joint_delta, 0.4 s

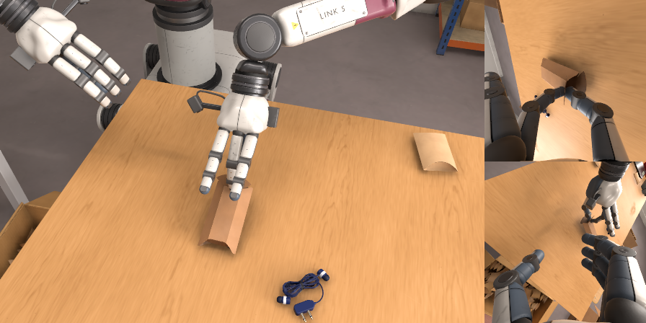R joints 137 24 75 101 -51 -45 5, 570 86 187, -8 64 -76, 55 67 50, 60, tips 0 -44 145, 23 34 147, 0 34 147, -23 34 147. L joints 134 73 62 133 -128 -63 71, 604 311 63, 57 0 -82, -82 0 -57, 0, tips 0 8 144, 23 -99 133, 0 -6 146, -23 -99 133. Torso joints 74. Camera 1081 456 643, -66 -18 -73, -27 96 0

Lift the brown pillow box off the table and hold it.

R432560493544501656532488t500508500i500496500m500496500r500496500 L573467537426732472347500t500493497i500512507m500511495r500512507
